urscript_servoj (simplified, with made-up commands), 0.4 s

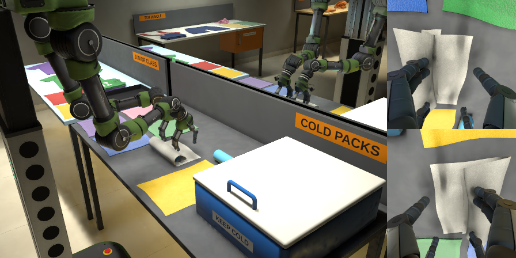R joints -20 8 90 -15 -60 -157, 559 -69 864, 0 0 -100, -100 -1 0, 84, tips 0 -52 145, 12 50 147, -12 50 147. L joints -22 9 89 -17 -61 -154, 563 61 864, 0 0 -100, 100 1 0, 84, tips 0 52 145, 12 -50 146, -12 -50 147. Torso joints 702. Base. Camera -240 -1343 1644, 50 75 -42, 82 -57 -4
right: servoj([-0.3576, 0.1363, 1.5715, -0.2591, -1.0498, -2.7394])
right: rq_move(84)
right: set_thumb([0.000, -0.052, 0.145])
right: set_index([0.012, 0.050, 0.147])
right: set_middle([-0.012, 0.050, 0.147])
left: servoj([-0.3771, 0.1578, 1.5463, -0.2899, -1.0598, -2.6946])
left: rq_move(84)
left: set_thumb([0.000, 0.052, 0.145])
left: set_index([0.012, -0.050, 0.146])
left: set_middle([-0.012, -0.050, 0.147])
set_torso([0.702])
set_base([0.000, 0.000, 0.0000])

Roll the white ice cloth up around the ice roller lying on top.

right: servoj([-0.3726, 0.0930, 1.6750, -0.2613, -1.1110, -2.7405])
left: servoj([-0.3903, 0.1131, 1.6482, -0.2841, -1.1162, -2.7083])
set_base([0.000, 0.000, -0.0001])
